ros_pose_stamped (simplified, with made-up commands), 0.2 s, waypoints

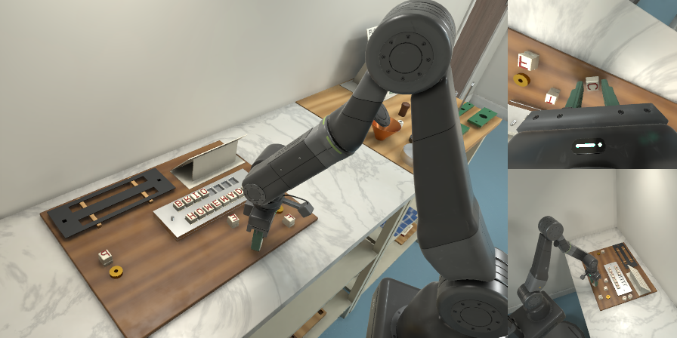R 464 -103 862, 0 0 -100, -5 100 0, 34. Base. Camera 353 530 1588, 18 -76 -63, -93 -34 14
pose: {position: {x: 0.4640, y: -0.1035, z: 0.8620}, orientation: {x: 0.027, y: -1.000, z: 0.000, w: 0.001}}
gripper: {position: 0.0338}
base: {forward: 0.0000, left: 0.0000, turn_left: 0.000}

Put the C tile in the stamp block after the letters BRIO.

pose: {position: {x: 0.4638, y: -0.1033, z: 0.8572}, orientation: {x: 0.024, y: -1.000, z: 0.000, w: 0.001}}
gripper: {position: 0.0000}
base: {forward: -0.0001, left: 0.0002, turn_left: 0.000}
